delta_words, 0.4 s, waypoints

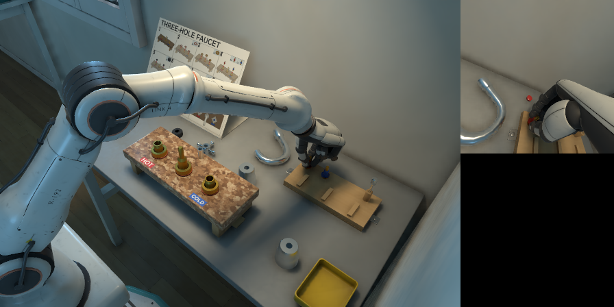R 231 722 707, -1 100 0, 85 1 53, 2, tips 21 54 177, 34 80 178, 9 76 177, -14 58 86, -30 57 78. Base. Camera 777, 0 70 71, 100 1 0

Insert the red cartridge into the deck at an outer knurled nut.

R right 1 up 15 close 2t501508498i498494498m500499499r500501495l500502496 B500500500
